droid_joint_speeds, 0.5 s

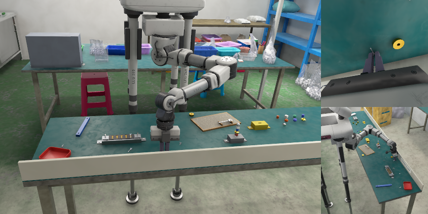R joints -47 93 101 112 103 73 116, 743 -68 865, 22 -2 -98, 6 100 0, 7. Torso joints 662. Base. Camera 1574 -232 1502, -88 15 -44, 15 99 4

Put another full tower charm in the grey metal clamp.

[0.01, 0.06, -0.14, 0.06, -0.13, 0.13, -0.42, 0.96, 0.002, 0.000, 0.000, 0.000]
